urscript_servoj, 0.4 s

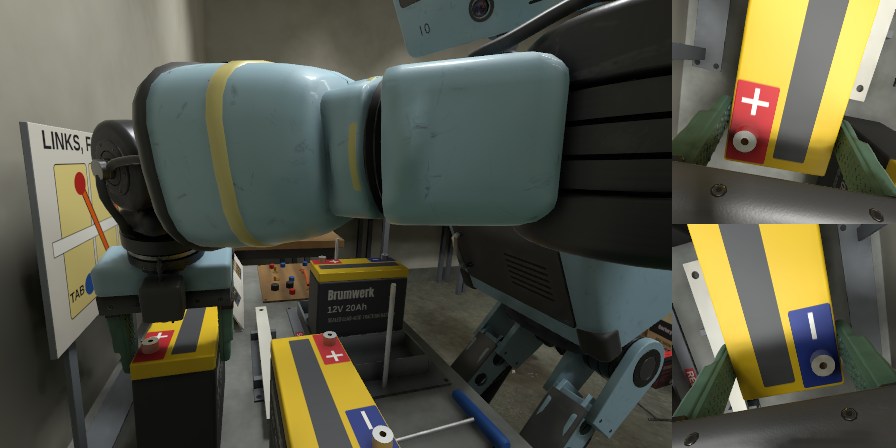R joints 117 5 -100 58 103 -72 -40, 608 14 143, -1 21 -98, 100 1 0, 77. L joints 113 27 -91 74 95 -77 -44, 607 134 143, 0 -21 -98, -100 -1 1, 82. Torso joints 392. Base. Camera 539 475 352, -28 -94 -19, -96 27 5
servoj([2.0490, 0.0906, -1.7367, 1.0118, 1.7910, -1.2622, -0.6974]) # right
rq_move(76) # right
servoj([1.9708, 0.4785, -1.5801, 1.2851, 1.6626, -1.3501, -0.7747]) # left
rq_move(65) # left
set_torso([0.392])
set_base([0.000, 0.000, 0.0000])

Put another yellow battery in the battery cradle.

servoj([2.0721, 0.0934, -1.7581, 1.0239, 1.8177, -1.2554, -0.6932]) # right
rq_move(100) # right
servoj([1.9941, 0.4824, -1.6004, 1.2947, 1.6828, -1.3450, -0.7695]) # left
rq_move(100) # left
